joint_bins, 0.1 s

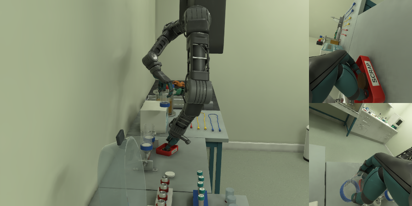R joints 65 64 -108 129 94 -60 -86, 203 -176 268, -1 -1 -100, -79 61 0, 47, tips 15 14 124, 24 76 125, 6 76 125, -10 43 55. L joints -4 37 -74 91 -26 -6 -13, 172 38 19, 55 -16 -82, 28 96 0, 28, tips 14 -17 124, 15 -74 125, 6 -45 63, -10 -43 56. Torso joints 620. Base. Camera 61 1831 718, 10 -97 -24, -99 -10 1

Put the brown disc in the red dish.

128 128 128 128 128 128 128 83 128 128 128 128 128 128 128 128 128 128 128 128 131 131 124 133 130 126 128 90 128 129 128 128 126 128 128 128 129 128 129 129 128 128 128 128
